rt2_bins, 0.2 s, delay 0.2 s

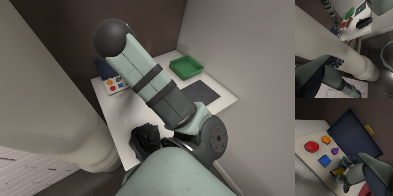R 551 -330 35, 0 1 -100, 96 -29 -1, 20, tips 13 22 105, 20 54 105, 5 55 105, -8 35 51. L 270 329 164, 1 0 -100, -58 82 -1, 81, tips 13 10 103, 18 -89 104, 3 -90 105, -11 -90 102. Base. Head -46 54. Camera 104 -51 552, 41 -42 -81, -72 -70 0

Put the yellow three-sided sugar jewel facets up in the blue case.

0 128 127 127 128 128 128 238 128 128 128 128 128 128 128 128 128 128 128 128 128 128 128 128 128 128 0 128 128 128 128 128 128 128 128 128 128 128 128 128 128 128 128 128
